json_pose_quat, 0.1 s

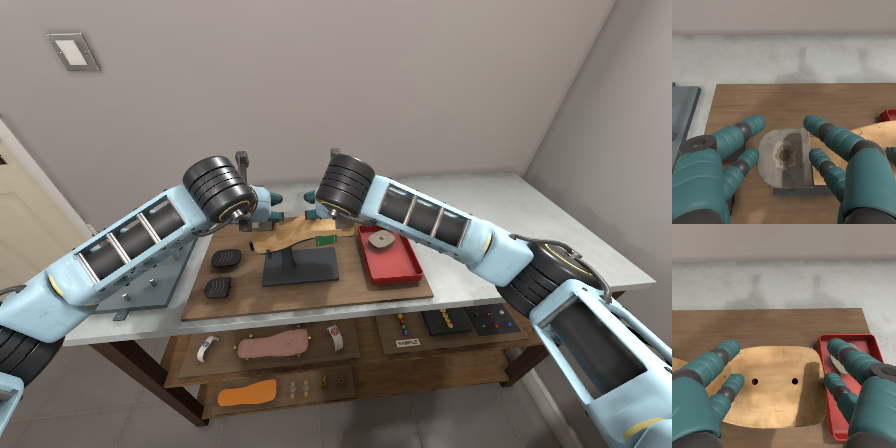R 600 -56 195, 73 0 -69, -1 -100 0, 78, tips 19 -47 131, 19 47 131, -19 47 131, -19 -48 131. L 600 107 196, 71 -2 -70, -2 -100 0, 33, tips 19 25 131, 19 -24 131, -19 -32 133, -19 33 133. Base. Camera 138 -9 534, 76 -8 -64, -11 -99 0
{"right": {"position": [0.600, -0.056, 0.195], "rotation": [0.000, 0.919, -0.003, 0.395], "gripper": 0.078, "thumb": [0.019, -0.047, 0.131], "index": [0.019, 0.047, 0.131], "middle": [-0.019, 0.047, 0.131], "ring": [-0.019, -0.048, 0.131]}, "left": {"position": [0.600, 0.107, 0.196], "rotation": [0.005, 0.922, -0.011, 0.387], "gripper": 0.033, "thumb": [0.019, 0.025, 0.131], "index": [0.019, -0.024, 0.131], "middle": [-0.019, -0.032, 0.133], "ring": [-0.019, 0.033, 0.133]}, "base": [0.000, 0.000, 0.000]}

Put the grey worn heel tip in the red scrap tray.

{"right": {"position": [0.600, -0.055, 0.192], "rotation": [0.001, 0.919, -0.002, 0.393], "middle": [-0.019, 0.048, 0.131], "ring": [-0.019, -0.047, 0.131]}, "left": {"position": [0.600, 0.107, 0.207], "rotation": [0.004, 0.922, -0.011, 0.388], "gripper": 0.034, "index": [0.019, -0.025, 0.131], "middle": [-0.019, -0.005, 0.124], "ring": [-0.019, 0.007, 0.125]}}
